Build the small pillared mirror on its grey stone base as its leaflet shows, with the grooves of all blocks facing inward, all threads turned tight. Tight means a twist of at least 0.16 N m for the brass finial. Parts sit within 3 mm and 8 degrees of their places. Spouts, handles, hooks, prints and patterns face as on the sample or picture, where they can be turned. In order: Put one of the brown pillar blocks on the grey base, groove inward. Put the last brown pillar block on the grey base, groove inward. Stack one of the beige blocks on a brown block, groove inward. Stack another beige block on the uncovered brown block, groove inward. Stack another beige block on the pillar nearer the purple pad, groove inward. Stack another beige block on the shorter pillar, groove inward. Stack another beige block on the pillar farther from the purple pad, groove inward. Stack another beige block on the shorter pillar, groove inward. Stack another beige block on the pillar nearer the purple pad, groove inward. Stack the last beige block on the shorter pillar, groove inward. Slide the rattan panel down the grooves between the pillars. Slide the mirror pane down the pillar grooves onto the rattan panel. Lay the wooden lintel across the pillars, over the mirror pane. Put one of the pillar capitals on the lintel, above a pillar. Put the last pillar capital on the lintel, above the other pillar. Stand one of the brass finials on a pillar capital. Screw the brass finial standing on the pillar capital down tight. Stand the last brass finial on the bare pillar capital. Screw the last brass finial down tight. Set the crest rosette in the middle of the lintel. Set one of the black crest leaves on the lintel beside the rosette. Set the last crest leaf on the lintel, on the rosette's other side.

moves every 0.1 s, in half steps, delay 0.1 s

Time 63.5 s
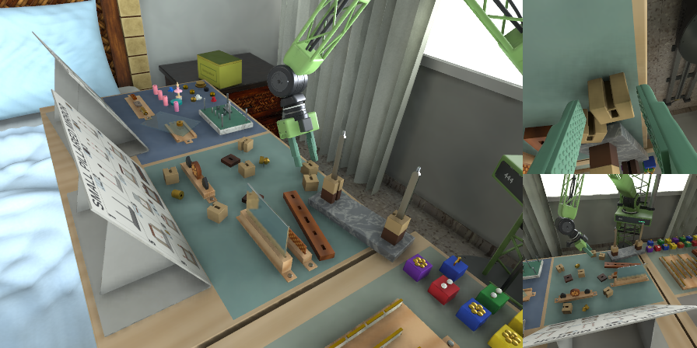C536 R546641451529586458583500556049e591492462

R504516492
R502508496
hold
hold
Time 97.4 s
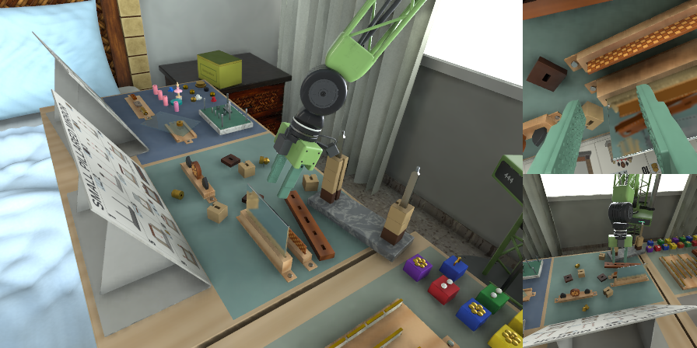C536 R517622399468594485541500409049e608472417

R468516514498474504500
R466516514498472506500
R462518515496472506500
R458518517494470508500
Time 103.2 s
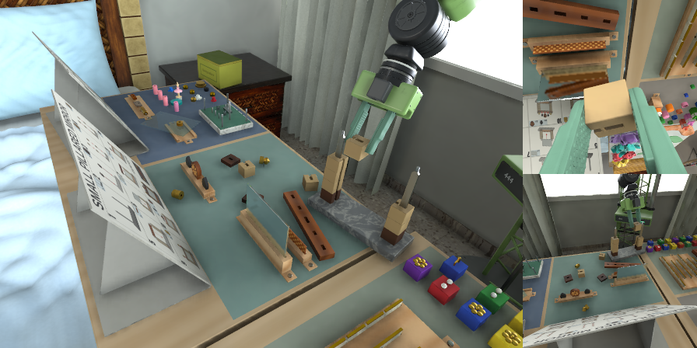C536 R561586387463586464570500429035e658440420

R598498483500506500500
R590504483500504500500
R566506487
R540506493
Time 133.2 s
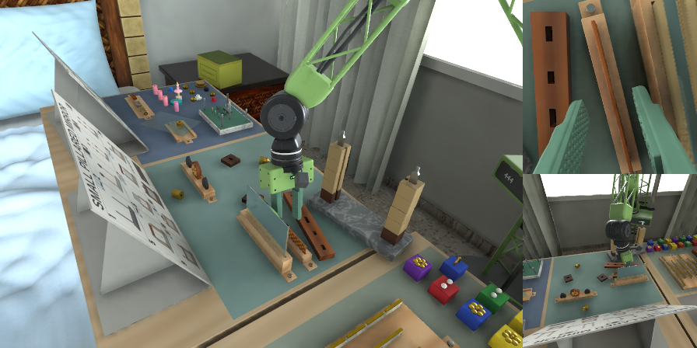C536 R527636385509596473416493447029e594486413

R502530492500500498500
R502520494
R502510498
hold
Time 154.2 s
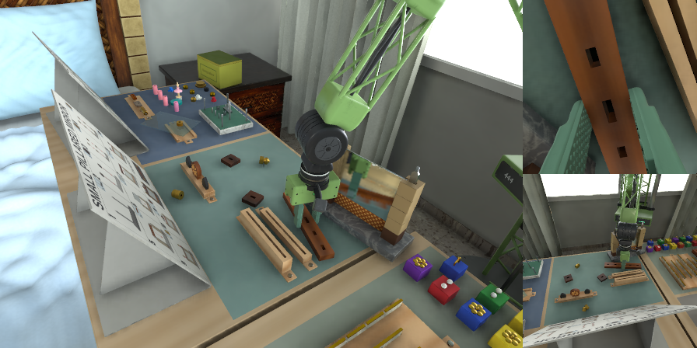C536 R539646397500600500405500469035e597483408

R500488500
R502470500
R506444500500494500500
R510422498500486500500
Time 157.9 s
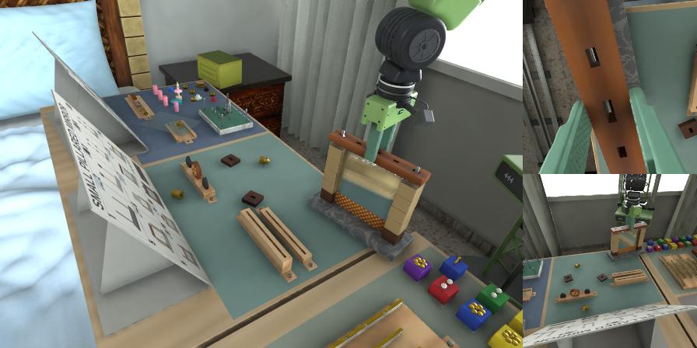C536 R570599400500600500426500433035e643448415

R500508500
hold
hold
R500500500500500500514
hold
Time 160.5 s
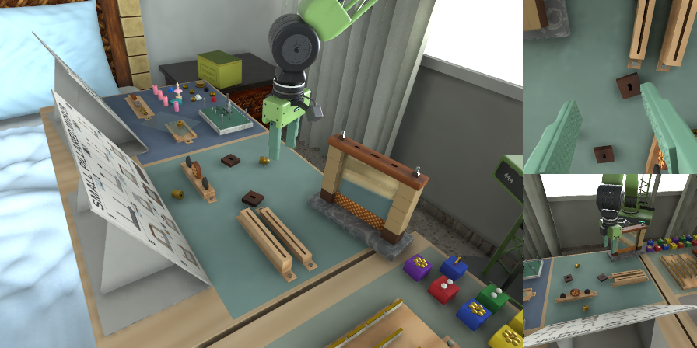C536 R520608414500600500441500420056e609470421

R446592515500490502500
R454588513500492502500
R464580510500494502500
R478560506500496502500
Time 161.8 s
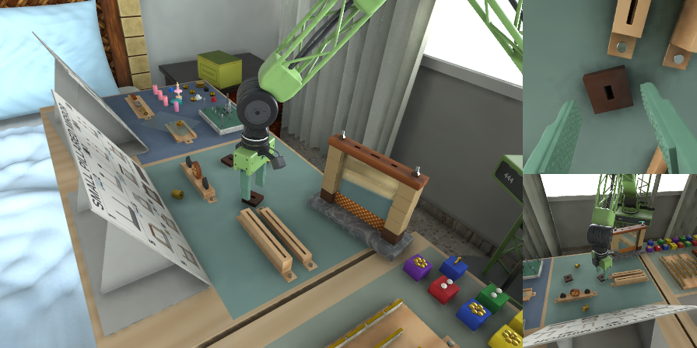C536 R506640418500600500448500415056e586494423

R500530500
R500520500
hold
hold
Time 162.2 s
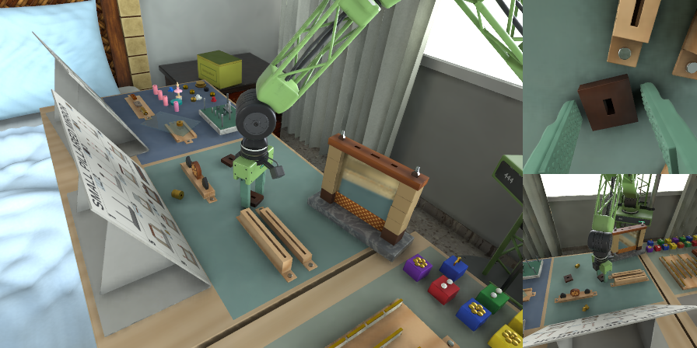C536 R506646418500600500448500415056e584497422

R500500500
hold
R500500500500500500460
R500500500500500500460
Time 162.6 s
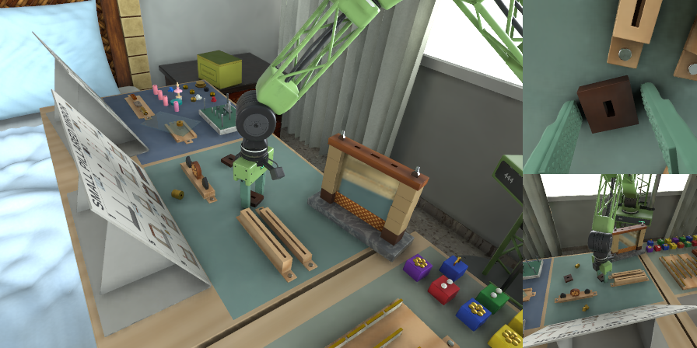C536 R506646418500600500448500415056e584497422

R500500500500500500460
R500500500500500500460
R500500500500500500490
R500500500500500500490
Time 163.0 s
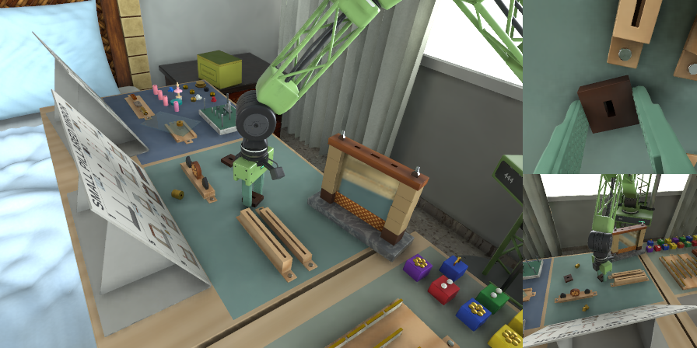C536 R506646418500600500448500415041e584497422

R500500500500500500490
hold
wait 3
R500488500
R502472500
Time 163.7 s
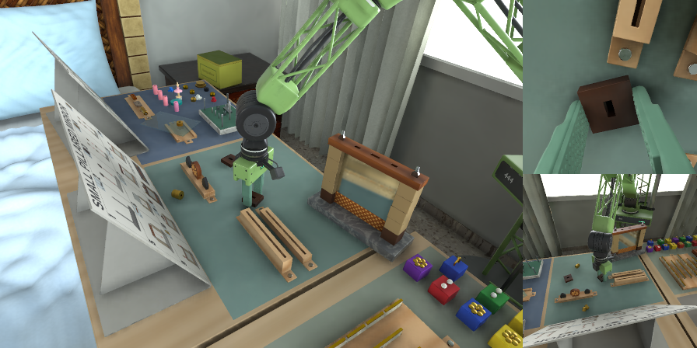C536 R506646418500600500448500415040e584497422

R506444500500502500500
R512424498500504500500
R526410494500508500500
R538408489500512500500
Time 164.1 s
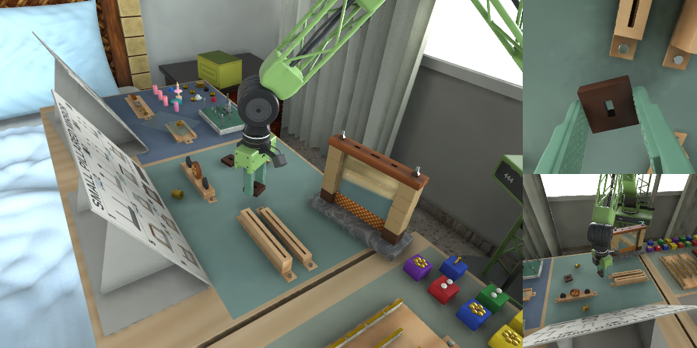C536 R508633417500600500446500416040e592486422

R550410487500512500500
R560416487500512498500
R566422485500512498500
R570424483500512498500
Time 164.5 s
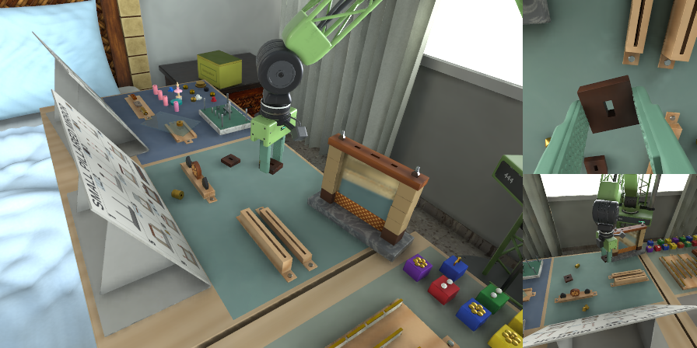C536 R520613415500600500438500421040e608471421

R572428483500512498500
R576430487500512498500
R580434495500512500500
R582438503500512500500
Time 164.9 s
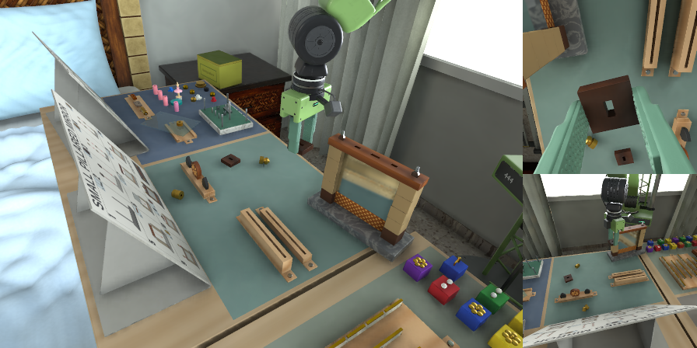C536 R536597411500600500431500427040e626457421

R578452513500510498500
R572468521500508498500
R552484523
R530494520500502500500
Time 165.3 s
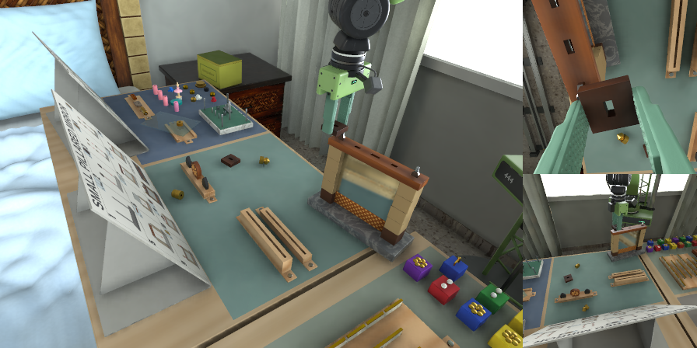C536 R553588415500600500426500432040e640449423

R512502510
hold
hold
hold
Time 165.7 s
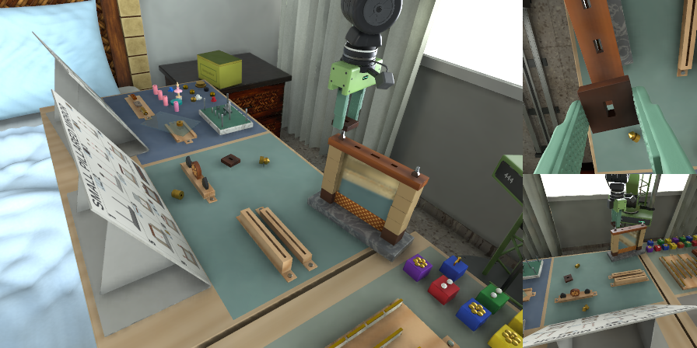C536 R555588417500600500426500433040e642448424

hold
R500506500
R500510502
R498512502
R500510500
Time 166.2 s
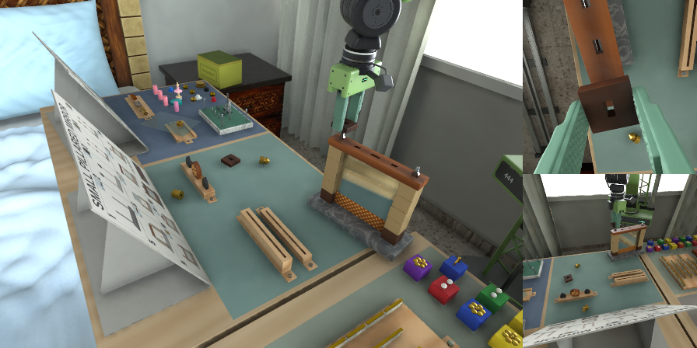C536 R555590417500600500426500433040e640449424

R500512500
R500512500
R498508500
R500502500
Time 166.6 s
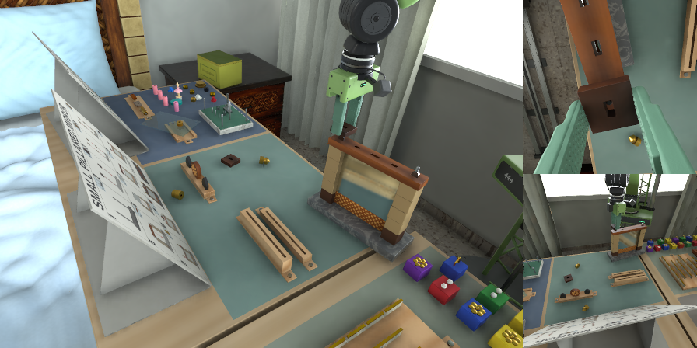C536 R555592417500600500426500433040e639449424

R500500500
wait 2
R500510500
R500520500
R500522500
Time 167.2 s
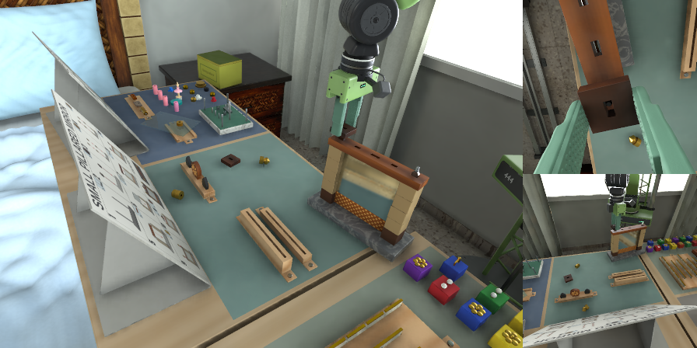C536 R555593417500600500426500433040e638450424

R500516500
hold
R500504500
hold
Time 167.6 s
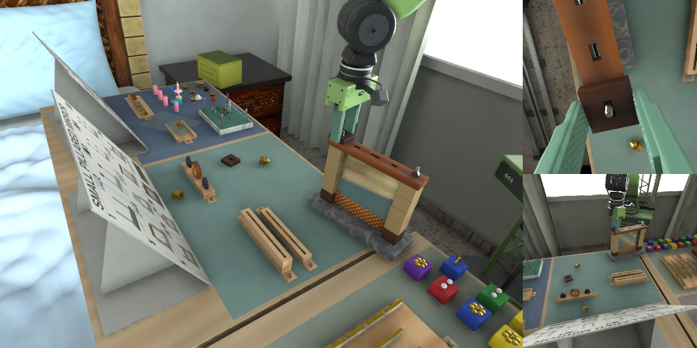C536 R555597417500600500426500433040e636451424

hold
R500500500500502498513
hold
R500500500500500500500
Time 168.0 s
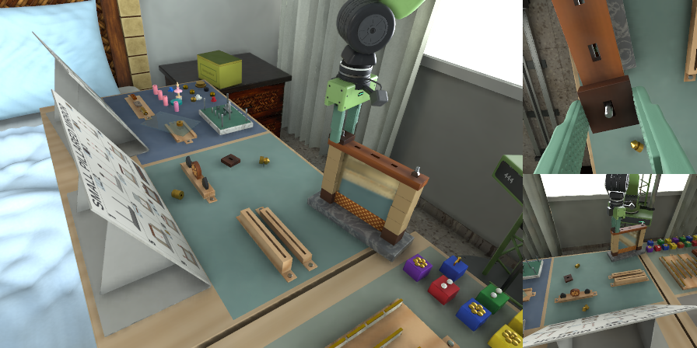C536 R555597417501600500426501433048e636451424

hold
hold
hold
R500488500
R500472500
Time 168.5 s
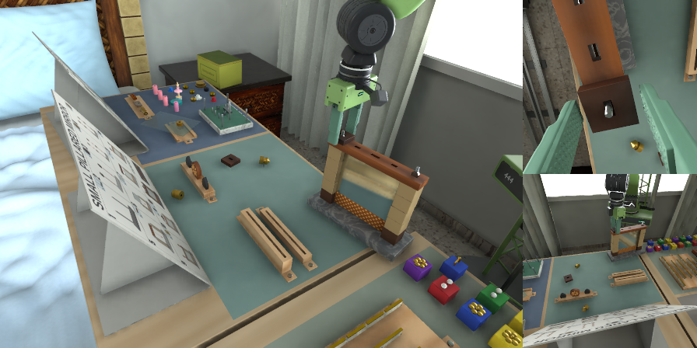C536 R555596417501600500426500433054e636451424

R496460502
R486462508
R466488522
R446518537500498500500
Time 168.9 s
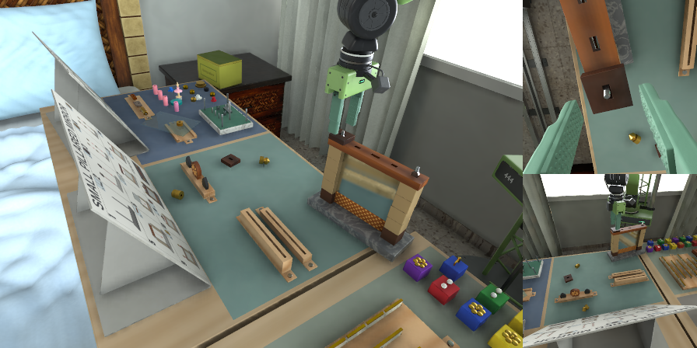C536 R553589418500600500426500433054e638450425

R433544545
R429554549500496500500
R425560549
R427562549500496502500
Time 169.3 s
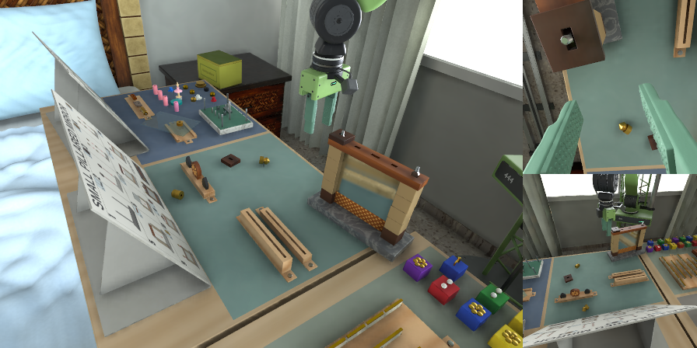C536 R538599428501600500427501431054e622460430

R429562547
R427562549500498500500
R425562549500496500500
R427560551
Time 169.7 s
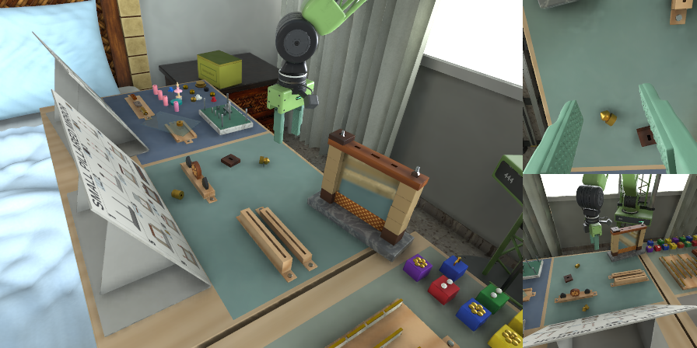C536 R522612439501600499429500430054e605473436

R427558549502496502500
R427558549
R425558549500498502500
R425556549500496502500
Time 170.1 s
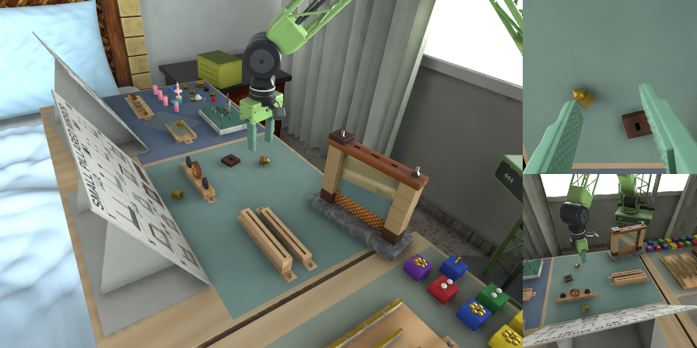C536 R506625450501600500431501428054e591489443

R429552547
R437544543
R454532531
R472520518
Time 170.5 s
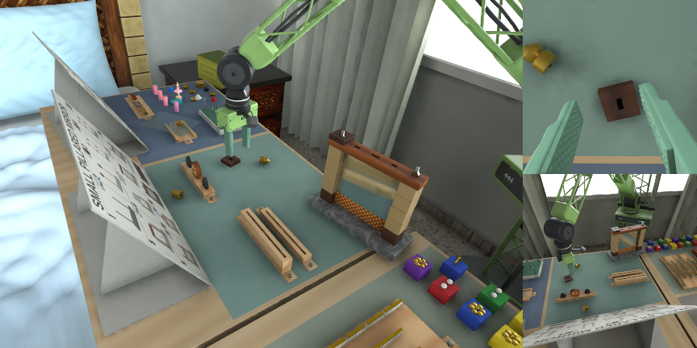C536 R491636460501600500432501427054e581503449

R486506508
hold
hold
hold
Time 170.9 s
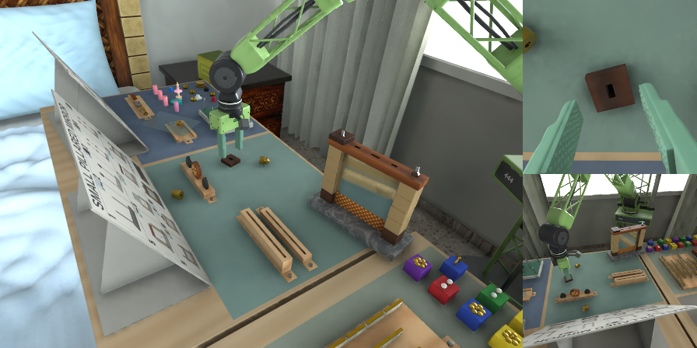C536 R488638461501600500432500427054e579505449

R500512500500498500500
R500522500
R500530500
R500532500500498502500
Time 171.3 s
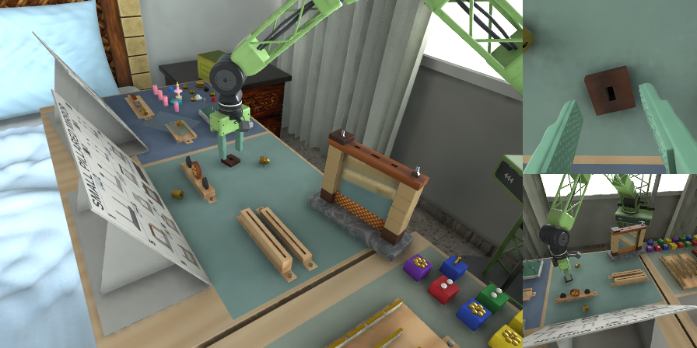C536 R488641461500600500432500426054e578507450

R500530500
R500522500500500500500
hold
R500502500
